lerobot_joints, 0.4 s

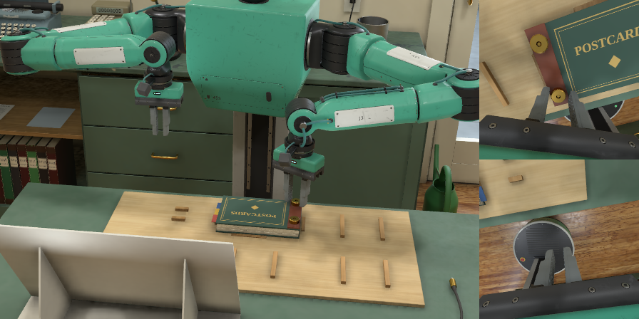R joints 89 43 -79 135 -83 98 82, 381 -142 154, -1 0 -100, 18 -98 0, 15. L joints 92 55 -101 129 85 -82 -125, 442 220 55, 0 -1 -100, -32 -95 1, 31. Torso joints 591. Base. Camera 1910 500 915, -86 -24 -45, -28 96 2
{"right_j1.pos": 89.4, "right_j2.pos": 43.0, "right_j3.pos": -79.1, "right_j4.pos": 135.2, "right_j5.pos": -82.7, "right_j6.pos": 97.8, "right_j7.pos": 82.5, "right_grip.pos": 14, "left_j1.pos": 92.2, "left_j2.pos": 55.1, "left_j3.pos": -100.7, "left_j4.pos": 128.6, "left_j5.pos": 85.1, "left_j6.pos": -81.7, "left_j7.pos": -125.0, "left_grip.pos": 28, "t1.pos": 590.8, "forward.pos": 0.0, "left.pos": 0.0, "turn_left.pos": 0.0}

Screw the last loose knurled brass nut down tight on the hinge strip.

{"right_j1.pos": 89.2, "right_j2.pos": 43.0, "right_j3.pos": -79.3, "right_j4.pos": 135.3, "right_j5.pos": -83.1, "right_j6.pos": 97.6, "right_j7.pos": 82.4, "right_grip.pos": 14, "left_j1.pos": 90.3, "left_j2.pos": 55.3, "left_j3.pos": -98.9, "left_j4.pos": 128.4, "left_j5.pos": 84.6, "left_j6.pos": -82.6, "left_j7.pos": -74.1, "left_grip.pos": 28, "t1.pos": 593.0, "forward.pos": 0.1, "left.pos": -0.1, "turn_left.pos": 0.0}
